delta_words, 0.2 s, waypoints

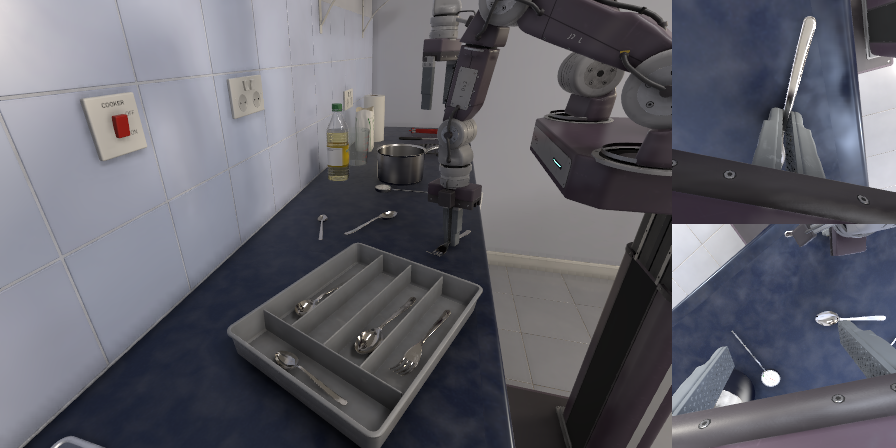R 259 123 953, 0 100 0, -65 0 -76, 110. L 274 426 765, 5 100 -5, 71 -7 -70, 6. Camera 441, -1 44 90, 100 3 0

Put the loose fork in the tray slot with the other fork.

R up 1 tipaway 0 L up 30 near 10 tipaway 0 close 6
